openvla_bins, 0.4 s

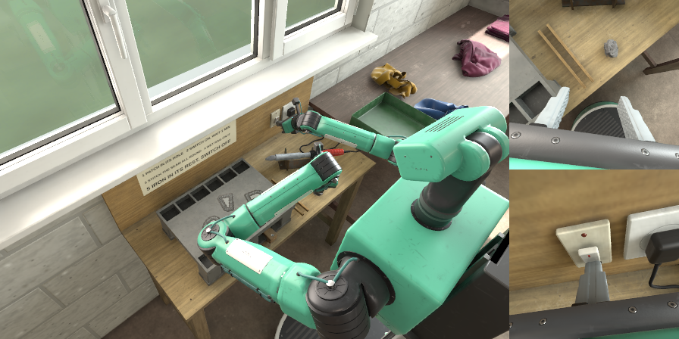R 110 -206 1559, -55 -8 83, 75 -49 45, 0. L 209 54 1198, 2 29 96, 99 10 -5, 65. Base. Camera 1155, 3 -65 -76

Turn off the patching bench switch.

148 139 109 118 136 121 93 127 128 129 128 128 128 152 128 128 128
